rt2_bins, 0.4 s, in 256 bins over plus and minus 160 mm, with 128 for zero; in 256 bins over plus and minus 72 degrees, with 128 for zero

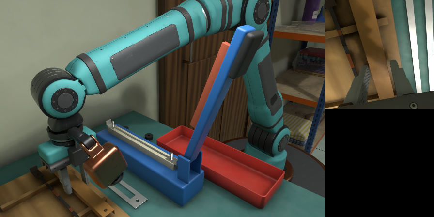R 877 -14 37, -1 0 -100, -99 -17 1, 35. Camera 990 464 442, -54 -72 -43, -80 61 0

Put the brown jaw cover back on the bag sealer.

0 128 129 128 127 127 128 198
